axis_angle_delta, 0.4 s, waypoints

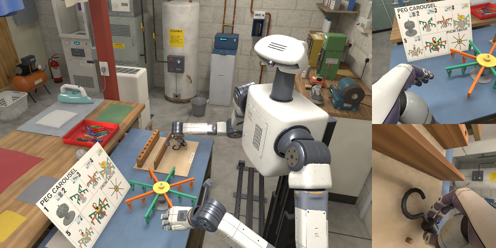R 272 -621 35, -57 -13 -81, 41 -90 -14, 21, tips 15 28 124, 23 65 125, 6 63 125, -10 40 61, -21 39 55. L 428 122 228, -18 -47 -87, -93 36 1, 96, tips 15 12 123, 21 -106 124, 4 -106 125, -13 -107 122, -28 -104 102. Base. Camera 559 777 1016, -18 -84 -51, -98 21 1

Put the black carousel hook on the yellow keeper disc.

right position: 2.0 4.4 5.2; rotation: 0.87 0.03 0.48 19.2; gripper: 0.7; thumb: 0.1 1.0 -0.2; index: 0.0 -0.5 -0.1; middle: 0.0 -0.6 -0.2; ring: 0.0 0.1 -0.3; little: 0.0 0.1 -0.3
left position: 0.0 0.0 0.1
base: 0.0 -0.1 0.0
